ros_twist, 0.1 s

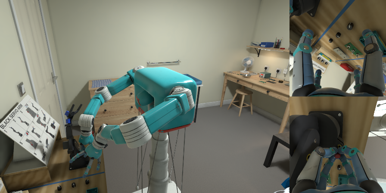R 500 -8 900, 12 -5 -99, -61 78 -12, 8, tips 0 -10 122, 9 0 123, 0 12 122, -12 0 123. L 517 144 934, 57 -6 -82, -82 10 -57, 126, tips 0 73 123, 73 0 123, 0 -73 123, -73 0 123. Base. Camera 504 897 1595, -37 -85 -38, -92 39 0

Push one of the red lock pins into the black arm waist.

right_twist: {linear: {x: 0.004, y: -0.002, z: 0.000}, angular: {x: 0.00, y: 0.00, z: 0.00}}
right_gripper: {position: 0.000}
right_thumb: {thumb_x: 0.000, thumb_y: 0.000, thumb_z: 0.000}
right_index: {index_x: 0.014, index_y: 0.000, index_z: 0.019}
right_middle: {middle_x: 0.000, middle_y: 0.015, middle_z: 0.010}
right_ring: {ring_x: -0.019, ring_y: 0.005, ring_z: 0.010}
left_twist: {linear: {x: 0.000, y: 0.000, z: 0.000}, angular: {x: 0.00, y: 0.00, z: 0.00}}
left_gripper: {position: 0.126}
left_thumb: {thumb_x: 0.000, thumb_y: 0.000, thumb_z: 0.000}
left_index: {index_x: 0.000, index_y: 0.000, index_z: 0.000}
left_middle: {middle_x: 0.000, middle_y: 0.000, middle_z: 0.000}
left_ring: {ring_x: 0.000, ring_y: 0.000, ring_z: 0.000}
cmd_vel: {linear: {x: 0.000, y: 0.000}, angular: {z: 0.00}}
